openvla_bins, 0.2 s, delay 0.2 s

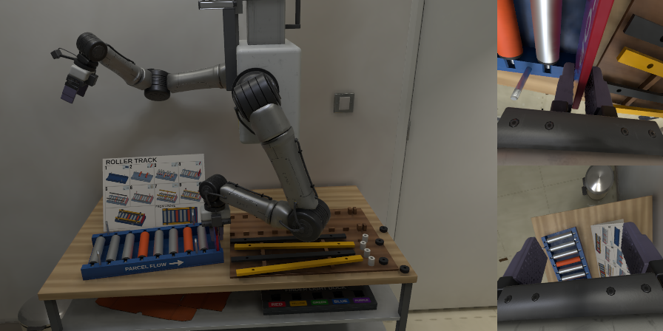R -583 -237 1349, -48 82 31, -3 -37 93, 94. L -107 233 1357, 3 93 36, 99 -8 15, 17. Base. Camera 810, -3 -93 -37

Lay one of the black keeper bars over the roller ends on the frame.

128 128 128 128 128 128 255 131 110 122 128 129 128 47 128 128 128
